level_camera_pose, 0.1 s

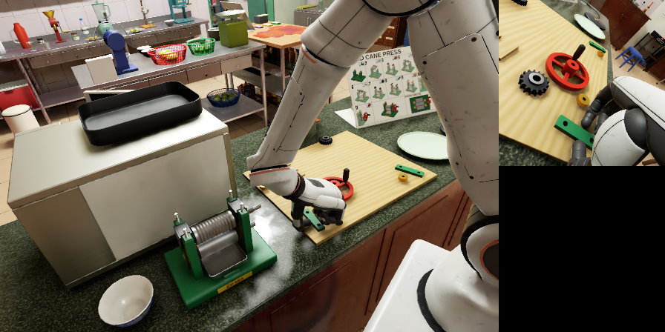R 130 617 601, 3 100 2, 91 -4 40, 12, tips 24 42 155, 24 91 157, 9 61 105, -14 57 94, -30 56 85. Base. Camera 626, -5 56 83, 100 9 0
R533654400503600502591496540012t500500500i500500500m500500500r500500500l500500500 B500500500

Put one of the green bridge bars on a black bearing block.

R533654400503600502591496540008t500502500i501495500
